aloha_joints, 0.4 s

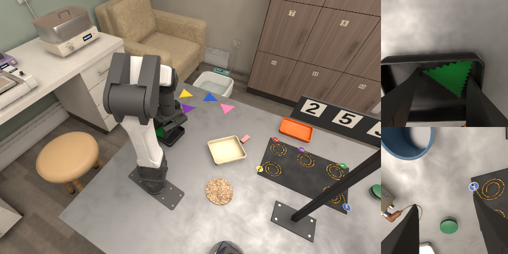R joints 0 4 99 77 89 -2, 307 -299 127, -1 1 -100, -4 100 1, 75. L joints -28 -1 130 51 90 -44, 233 425 16, 0 -1 -100, 28 96 -1, 66. Camera -98 44 640, 52 37 -77, 58 -82 0
[-0.484, -0.016, 2.271, 0.889, 1.566, -0.770, 0.88, 0.004, 0.076, 1.722, 1.349, 1.561, -0.035, 1.00]

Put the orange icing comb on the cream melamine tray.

[-0.484, -0.049, 2.200, 1.009, 1.566, -0.772, 0.92, 0.004, 0.076, 1.722, 1.349, 1.561, -0.035, 1.00]
